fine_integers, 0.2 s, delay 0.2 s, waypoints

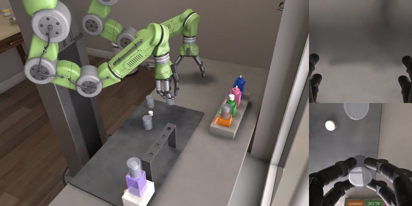R 415 -27 842, 18 -3 -98, 15 99 0, 11, tips 20 -13 145, 18 14 146, -18 14 145, -18 -15 145. L 429 228 801, 3 -17 -99, 99 16 0, 126, tips 18 74 147, 18 -74 147, -18 -74 147, -18 74 147. Base. Camera 687 -863 1453, -31 74 -59, 94 34 -6
41454,-2707,84248,2154,29531,-202,1058,1968,-1282,14485,1842,1376,14592,-1842,1435,14546,-1842,-1519,14533,42928,22817,80106,19432,22915,-1657,12610,1843,7400,14657,1843,-7406,14654,-1842,-7406,14655,-1842,7407,14654,0,0,0

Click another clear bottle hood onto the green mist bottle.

46206,-1989,86364,2574,29537,-225,15,1842,476,13599,1842,-1540,12968,-1842,-1437,13010,-1842,1417,13031,42951,22827,80086,19390,22938,-1714,12610,1842,7400,14657,1842,-7406,14654,-1842,-7406,14654,-1842,7408,14653,15,29,2
